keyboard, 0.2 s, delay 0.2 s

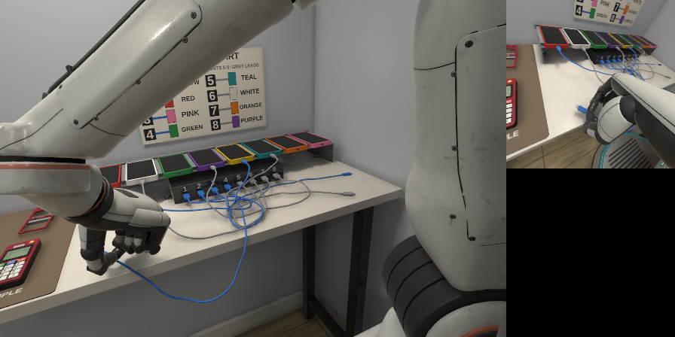R -270 323 416, -31 95 7, 36 5 93, 0, tips 25 57 155, 27 75 157, 9 64 89, -14 61 79, -31 60 72. Base. Camera 343, -2 36 93, 100 7 0

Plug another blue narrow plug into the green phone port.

> a2 r5 w7 e3 l1
